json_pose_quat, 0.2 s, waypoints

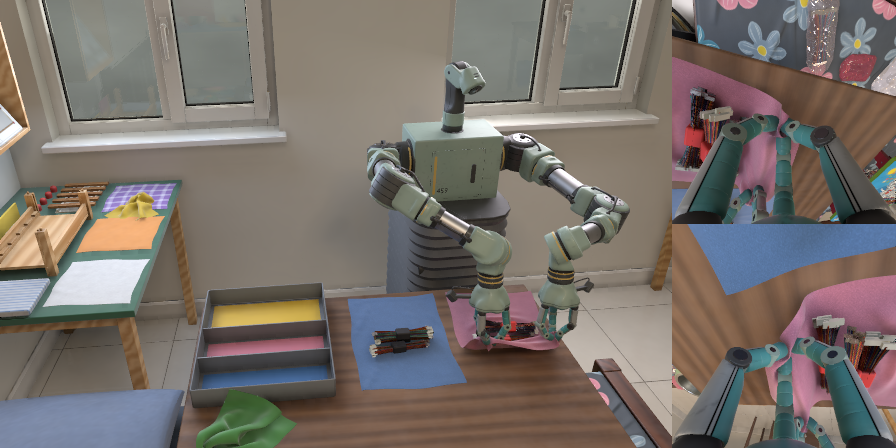R 598 -57 60, 17 1 -99, -69 72 -12, 6, tips 0 -4 144, 11 8 147, -13 9 148. L 611 111 64, 17 0 -99, 71 69 12, 3, tips 0 2 146, 10 -9 147, -12 -7 142. Base. Camera 1656 -543 973, -88 10 -47, 12 99 -2
{"right": {"position": [0.598, -0.057, 0.060], "rotation": [0.081, -0.374, 0.923, -0.030], "gripper": 0.006, "thumb": [0.000, -0.004, 0.144], "index": [0.011, 0.008, 0.147], "middle": [-0.013, 0.009, 0.148]}, "left": {"position": [0.611, 0.111, 0.064], "rotation": [0.077, 0.391, 0.917, 0.035], "gripper": 0.003, "thumb": [0.000, 0.002, 0.146], "index": [0.010, -0.009, 0.147], "middle": [-0.012, -0.007, 0.142]}, "base": [0.000, 0.000, 0.000]}

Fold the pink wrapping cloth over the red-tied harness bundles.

{"right": {"position": [0.583, -0.059, 0.069], "rotation": [0.117, -0.369, 0.921, -0.044], "gripper": 0.000, "thumb": [0.000, -0.001, 0.143], "index": [0.010, 0.006, 0.147], "middle": [-0.010, 0.006, 0.147]}, "left": {"position": [0.596, 0.114, 0.075], "rotation": [0.113, 0.389, 0.913, 0.051], "gripper": 0.005, "thumb": [0.000, -0.014, 0.136], "index": [-0.011, 0.006, 0.132], "middle": [-0.004, -0.002, 0.138]}}
